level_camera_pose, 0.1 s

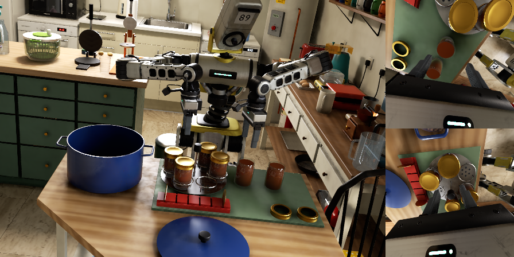R 47 603 1411, 2 100 -1, -13 1 99, 48. L 284 624 1422, 0 100 0, -24 0 97, 83. Base. Camera 817, 5 39 92, 99 -12 0
R512651603502600499487501599048 L571656605500600500476500597083 B500500500

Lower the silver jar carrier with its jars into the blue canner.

R521655603500600501486499599048 L582655600500600500436500577083
